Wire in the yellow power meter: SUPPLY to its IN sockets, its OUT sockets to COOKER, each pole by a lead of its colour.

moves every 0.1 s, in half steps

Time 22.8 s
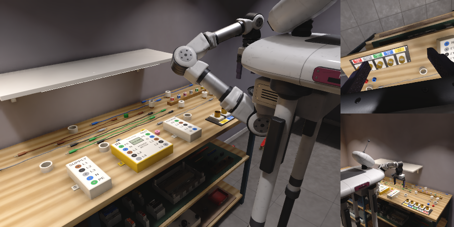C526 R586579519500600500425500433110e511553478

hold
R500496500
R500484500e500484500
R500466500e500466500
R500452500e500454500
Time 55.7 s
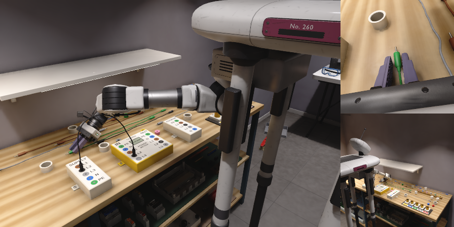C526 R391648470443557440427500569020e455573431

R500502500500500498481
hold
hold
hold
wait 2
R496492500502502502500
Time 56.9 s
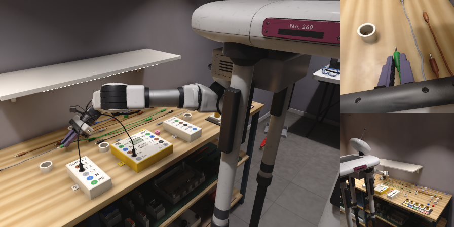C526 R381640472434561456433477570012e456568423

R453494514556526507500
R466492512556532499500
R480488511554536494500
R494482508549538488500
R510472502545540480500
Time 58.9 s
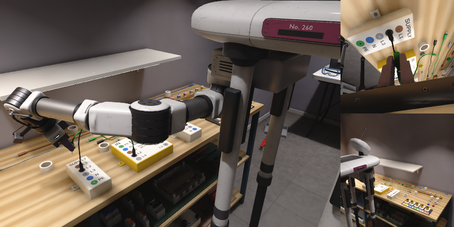C526 R416612421527587542432486572012e487562371

R571562433495500474500
R564560449497500480500
R553550470497500486500
R540538490498500490500
R526524501
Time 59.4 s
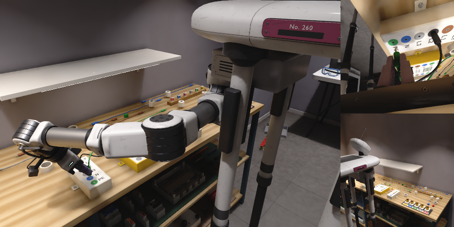C526 R430626410540583539431499572012e494568365

hold
R502502500
R500500500
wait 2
R500502500
R500506500
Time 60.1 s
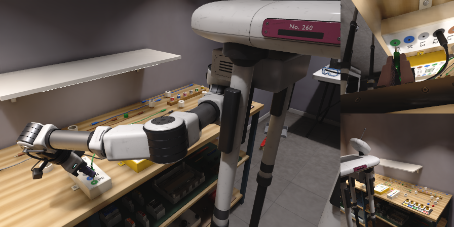C526 R432628410541582539431500572012e495568364

R500510500
R500512500
R500512500
R500510500
R500510500
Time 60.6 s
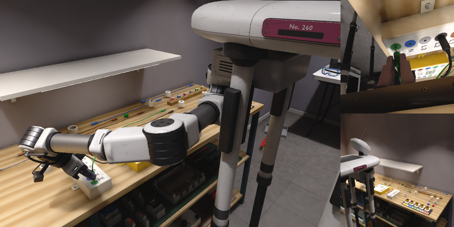C526 R432631410541582539431500572012e495570364

R500512500
R500514500
R500516500
R500516500
R500516500
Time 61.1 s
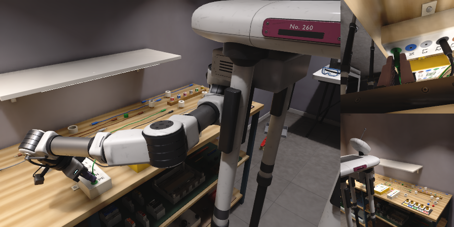C526 R432633410541582540431500572012e495571364

R500520500
R502522500
R502522500
R502524500
R502528500
